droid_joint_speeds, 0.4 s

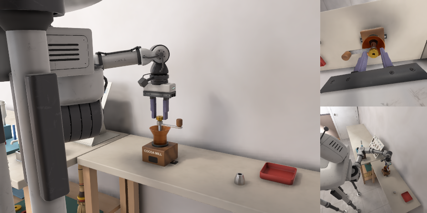R joints -79 99 79 110 -102 -97 -51, 660 176 174, 0 0 -100, -31 95 0, 37. Torso joints 602. Base. Camera -24 -544 425, 67 71 -21, 72 -69 -1

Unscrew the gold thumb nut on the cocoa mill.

[0.01, -0.08, -0.06, 0.01, 0.05, -0.07, 2.08, 0.67, 0.000, 0.000, 0.000, 0.000]
